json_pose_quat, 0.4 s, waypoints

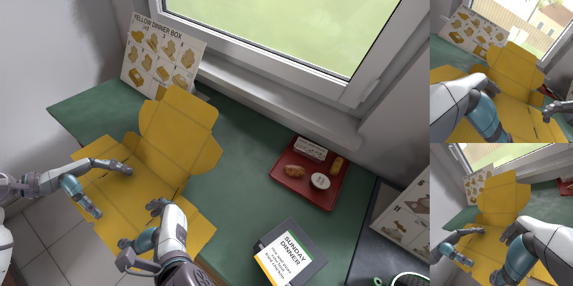R 638 252 847, -12 77 -63, 98 -1 -20, 76, tips 21 10 153, 30 106 155, 6 106 154. L 691 402 802, 12 -86 -50, -99 -14 1, 119, tips 21 13 152, 30 -130 154, 6 -130 155. Base. Camera 551 49 1347, 61 23 -76, 42 -91 6
{"right": {"position": [0.638, 0.252, 0.847], "rotation": [0.360, -0.671, -0.605, -0.234], "gripper": 0.076, "thumb": [0.021, 0.010, 0.153], "index": [0.030, 0.106, 0.155], "middle": [0.006, 0.106, 0.154]}, "left": {"position": [0.691, 0.402, 0.802], "rotation": [0.333, 0.657, -0.564, 0.375], "gripper": 0.119, "thumb": [0.021, 0.013, 0.152], "index": [0.030, -0.130, 0.154], "middle": [0.006, -0.130, 0.155]}, "base": [0.000, 0.000, 0.000]}

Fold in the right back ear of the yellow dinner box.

{"right": {"position": [0.649, 0.249, 0.850], "rotation": [0.341, -0.493, -0.787, -0.143], "thumb": [0.022, 0.010, 0.153]}, "left": {"position": [0.691, 0.401, 0.792], "rotation": [0.350, 0.664, -0.555, 0.359], "middle": [-0.004, -0.130, 0.155]}}
